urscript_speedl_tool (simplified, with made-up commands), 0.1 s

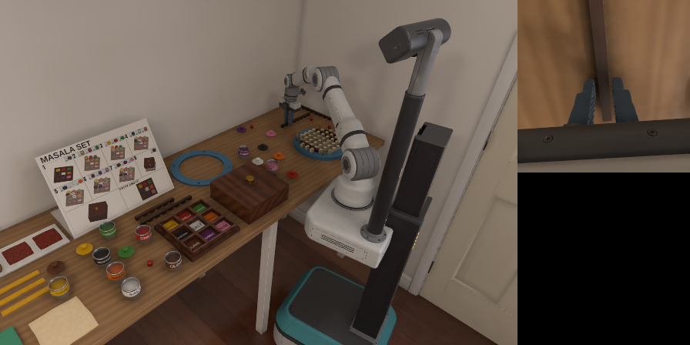R 202 974 1850, -1 100 0, 70 1 -72, 19. Base. Camera 1859, 3 58 81, 100 -5 0

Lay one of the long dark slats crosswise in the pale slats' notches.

speedl(in_tool([0.005, 0.005, 0.008, 0.00, 0.00, 0.09]), a=5)
rq_move(255)
set_base([0.000, 0.000, 0.00])
